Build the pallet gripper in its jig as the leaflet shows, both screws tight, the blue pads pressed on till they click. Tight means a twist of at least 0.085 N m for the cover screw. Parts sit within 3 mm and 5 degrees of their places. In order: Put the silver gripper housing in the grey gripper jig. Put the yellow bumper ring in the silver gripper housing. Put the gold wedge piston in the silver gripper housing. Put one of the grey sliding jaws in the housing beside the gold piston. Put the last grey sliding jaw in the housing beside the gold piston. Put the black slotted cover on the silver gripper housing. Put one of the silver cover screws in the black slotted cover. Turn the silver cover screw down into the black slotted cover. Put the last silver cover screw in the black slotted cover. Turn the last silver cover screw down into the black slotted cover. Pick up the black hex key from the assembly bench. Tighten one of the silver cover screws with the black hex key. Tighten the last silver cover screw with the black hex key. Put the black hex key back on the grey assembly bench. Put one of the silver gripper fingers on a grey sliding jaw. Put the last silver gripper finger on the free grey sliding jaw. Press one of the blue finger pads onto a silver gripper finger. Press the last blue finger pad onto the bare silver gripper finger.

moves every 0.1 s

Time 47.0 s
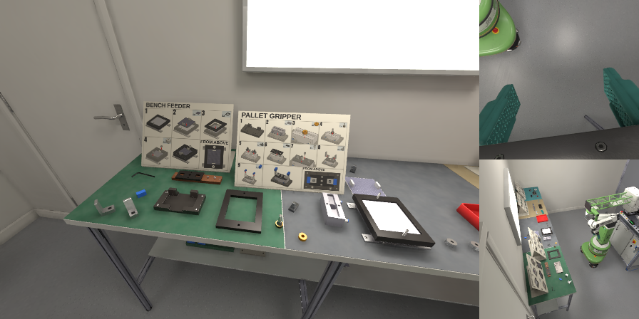C533 R464541222474590464404474504094e476488161 E503532

hold
E490501
E465503
E432505
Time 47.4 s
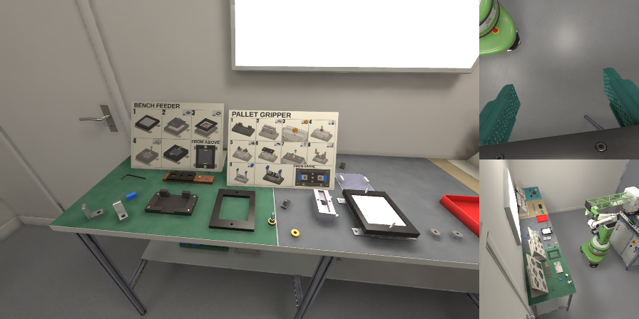C533 R465540219477590462404474496094e481488159 E498533

E404507
E389509
E393509
E414507
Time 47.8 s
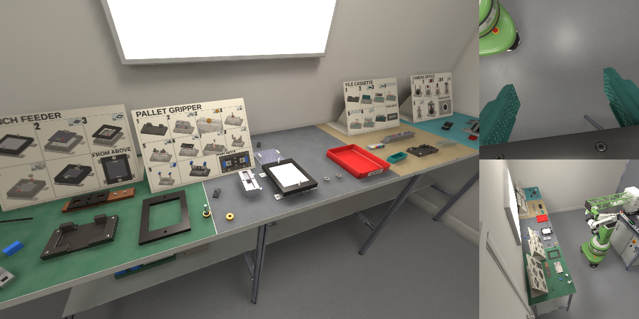C535 R471540203496590456415474454094e513487157 E472535

E448504
hold
hold
hold
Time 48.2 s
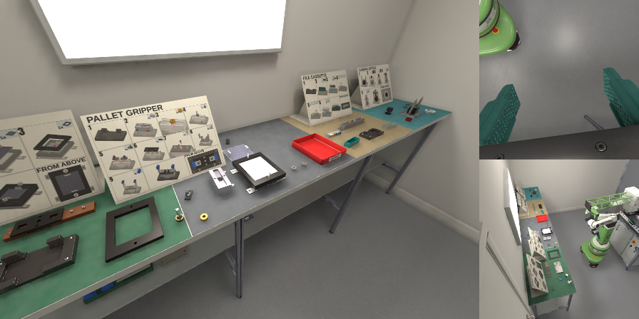C536 R475539200502590456422474443094e522487159 E465536

hold
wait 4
R499500501501501500500
R497500503
R496500505502502501500
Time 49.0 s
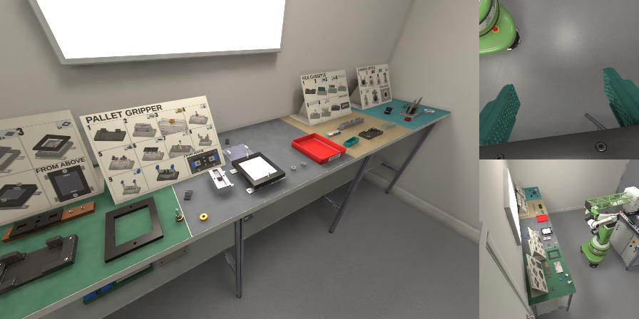C536 R474539200501590457421474444094e522487159 E464536

R495500506502503501500e494507499
R494500507503503502500e493510498
R492501510503504502500e491510499
R491501511504504502500e491511499
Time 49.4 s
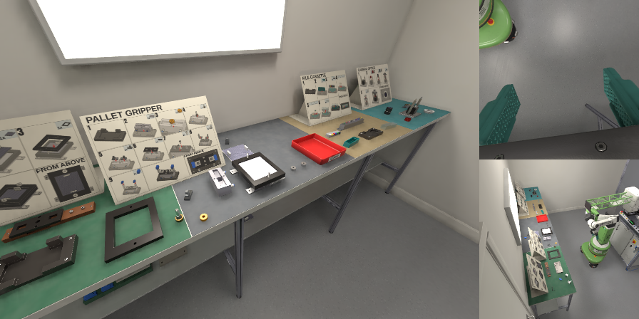C536 R471540204497592461419475447094e519491158 E464536

R490501512505505502500e490513500
R489501514505506502500e489514499
R488501515506506502500e487516500
R488501517507506502500e486518500
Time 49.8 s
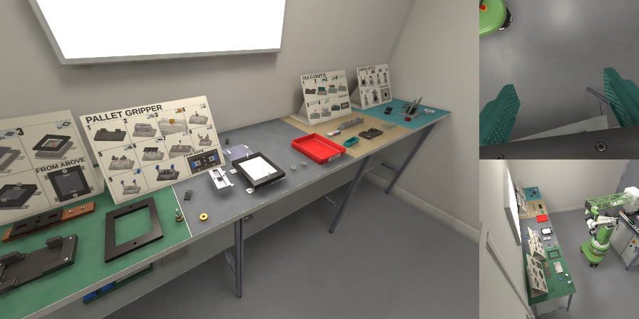C536 R466540210491595469416476452094e514496158 E464536

R487500518507507503500e485520501
R486500520507507503500e483521503
R486501521508507503500e483523503
R486501523509508503500e483525504
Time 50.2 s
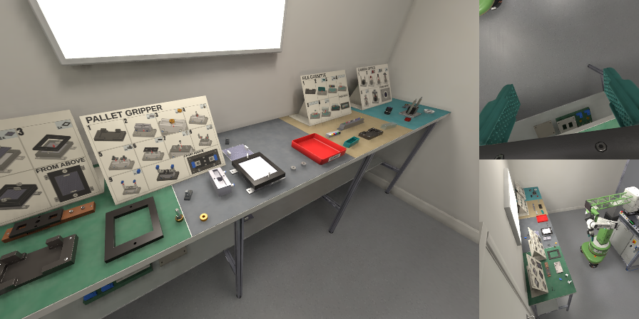C536 R460541218485597481412478458094e507505159 E464536

R486501524509508503500e482527505
R486501525510508503500e481528508
R486501525511508503500e481529510
R486501526511508502500e481533510
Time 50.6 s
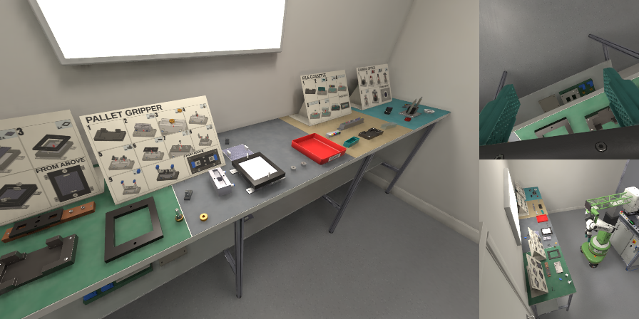C536 R454541229480598498408480466094e499517162 E464536

R486502527511507502500e480533514
R487503528512507502500e481534516
R487503528513507502500e482537518
R488504529513507501500e483537520
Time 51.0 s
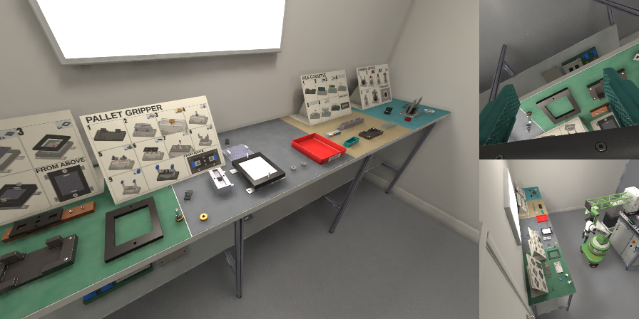C536 R448542241478596518405483473094e491531169 E464536

R488506529513507500500e485539521
R488507529513507500500e486540525
R489510530513506499500e487542528
R490512536513507499500e487541534
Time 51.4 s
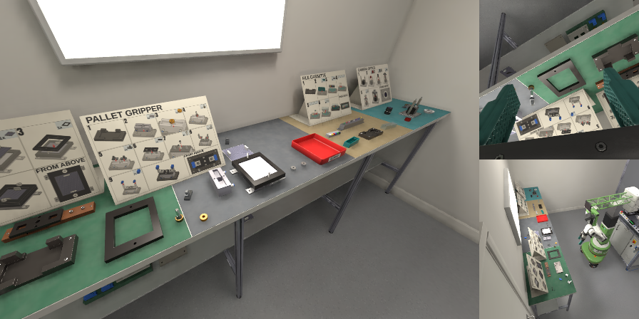C536 R443546254482591538403489479094e484548179 E464536

R493512547513509499500e486538541
R498509560511512501500e485528545
R505503569508515504500e483514547
R513497575505516506500e482503548
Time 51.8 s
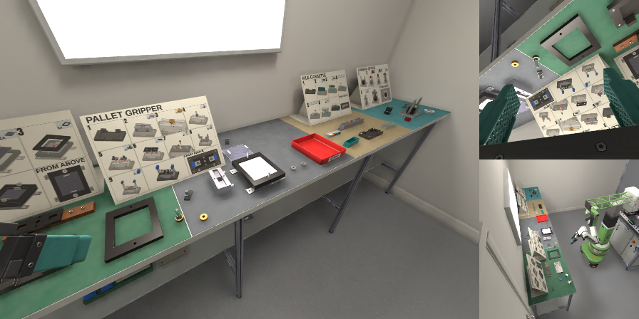C536 R443549280489584553401488497094e478560198 E464536

R521494578504517507500
R527492579505517507500
R530490577506515506500
R531486573507509504500e492498554
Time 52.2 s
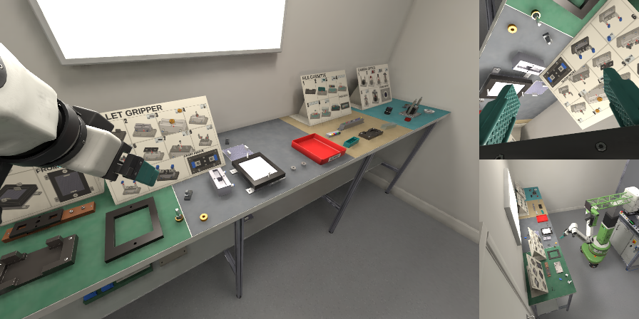C536 R454545313494580560404479518094e471559219 E464536

R529482566508501500500e497501557
R525478560510493496500e501502555
R520475555511487491500e505503553
R519474552512484488500e509504553
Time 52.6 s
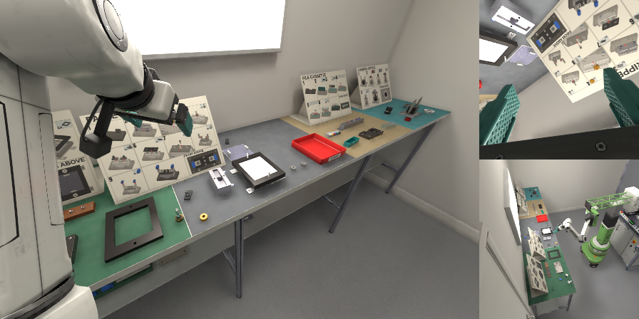C536 R464536338493571570401486504094e471559243 E464536

R520475550512483485500e513505553
R521475547512482483500e516505552
R523477545512482481500e520506551
R525478544512483480500e524506551
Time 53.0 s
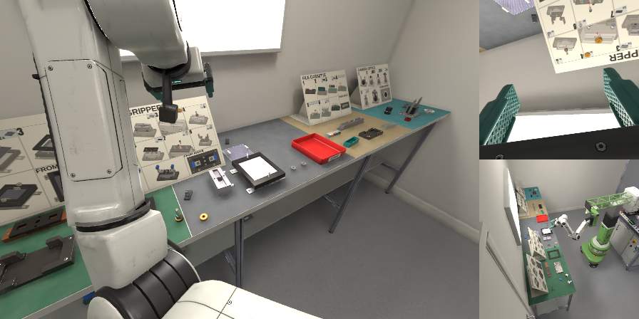C536 R473526359490560579403513478094e477561265 E464536

R527481542511484478500e527506548
R528483540510484476500e530506546
R529486538509484475500e533506544
R530489537508484474500e536506542
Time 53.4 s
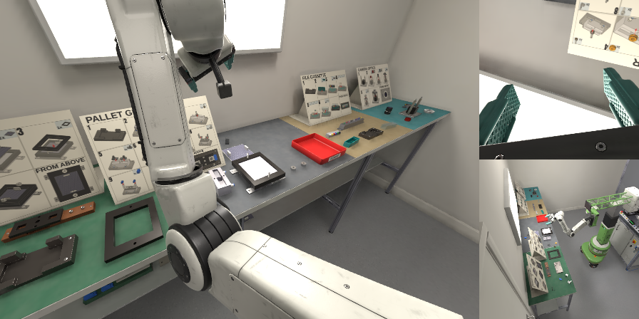C536 R485519376491552585422549462094e490562286 E464536

R530492535508485472500e538506538
R530496532507484470500e540506535
R525499526504482467500e540506531
R514502517502480464500e535503525
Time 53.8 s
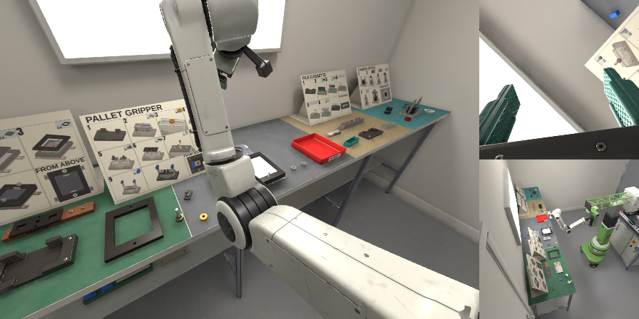C536 R496518388493549587464580452094e506564301 E464536

R499504505500478462500e525500517
R488506496499477461500e517499511
R483506491498477461500e511498508
R481508488497477461500e508497506
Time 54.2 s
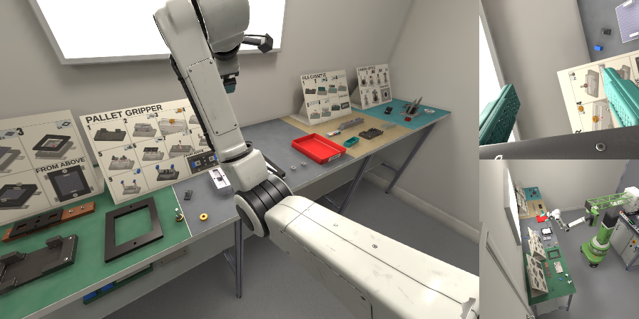C536 R490520386494554584530581450094e514564307 E464536

R482510487497477461500e508497506
R486512489496477461500e512498507
R493515495496477463500e521499511
R506515505498482475500e533501515
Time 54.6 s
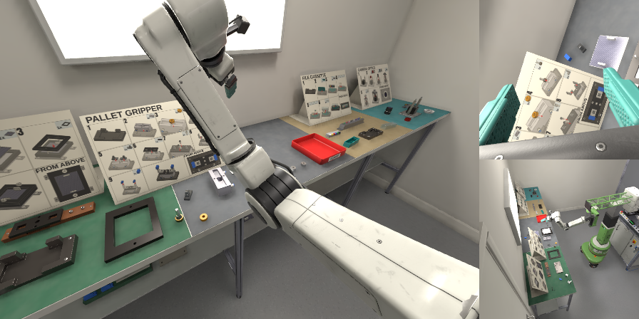C536 R486526383498560580581548466094e520563310 E464536

R518513516500490492500e543505516
R524510520501496506500e547507514
R526510519501499512500e548508510
R526511516500500513500e548508507
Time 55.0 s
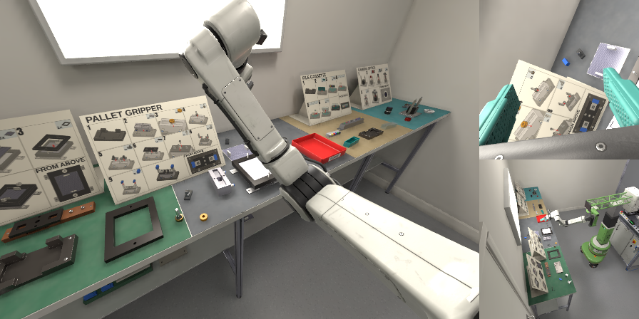C536 R496531391490559580579553471094e539566316 E464536

R525513513499500513500e547508504
R524514509498500513500e545507502
R523515506497500512500e544507499
R521516503496500512500e542506497
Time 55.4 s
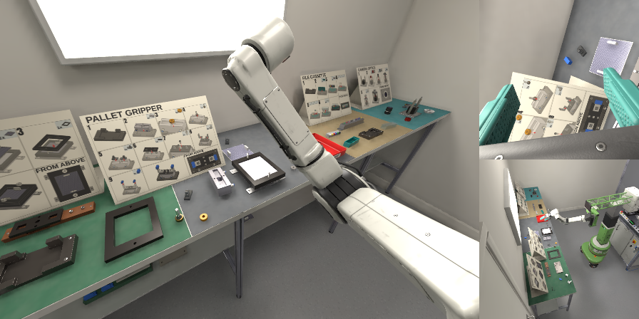C536 R506538395480559578569565468094e558569317 E464536

R518516501495499511500e541504496
R513514498496496507500e540500496
R503509494499492501500e538492498
R491504492502487494500e532483501
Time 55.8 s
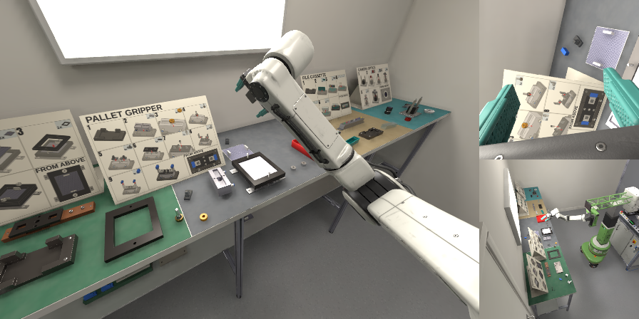C536 R509543393470560574567569471094e575569316 E464536

R484502491504484488500e525476504
R482503491504483484500e520473505
R484505491504484483500e517472505
R487508492504485484500e516472504
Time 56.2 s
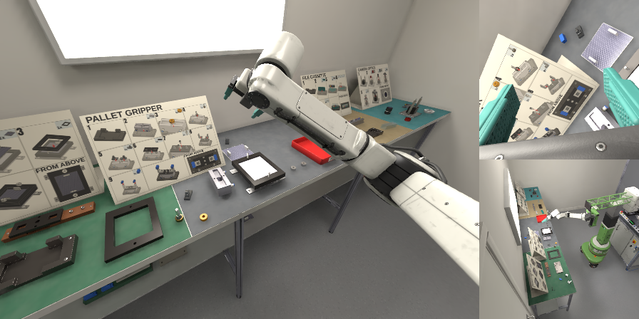C536 R502545390467563571585552493094e584558318 E464536

R491512493503486484500e516474502
R495514493502487485500e515475501
R498516493501488486500e514477500
R501517494500490486500e512477500
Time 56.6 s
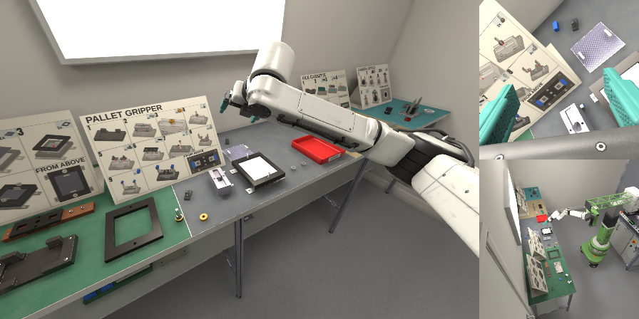C536 R500552387469568567594532511094e590547318 E464536

R503517495500491487500e511480499
R506517496500492488500e511482498
R509517497499493489500e510482498
R509516497498494490500e510483497
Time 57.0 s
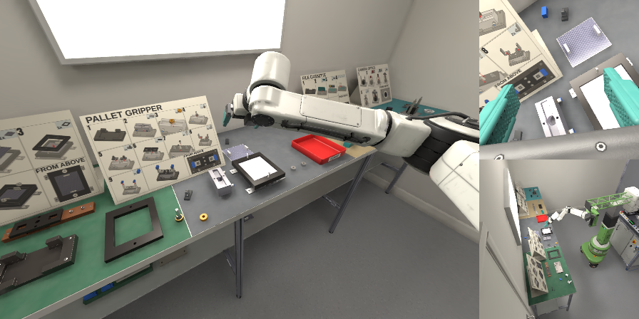C536 R503559386474573563596515522094e595539318 E464536

R510515497498495492500e508484498
R509514497499495493500e507487498
R509512497499496493500e506488498
R509509498499496494500e505489499
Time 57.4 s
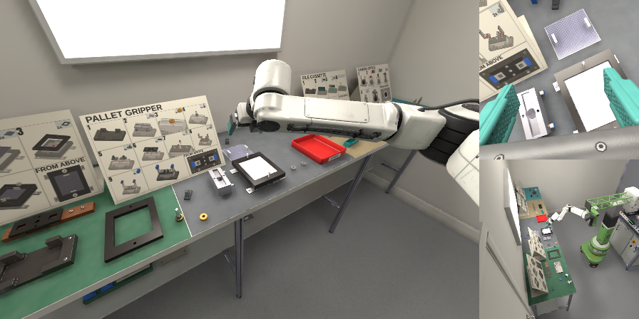C536 R507564384478576561596505528094e598532317 E464536

R508509498498497495500e504492499
R506507499499498496500e503494500
R505506499499499497500e503496500
R504503499499499498500e503496500
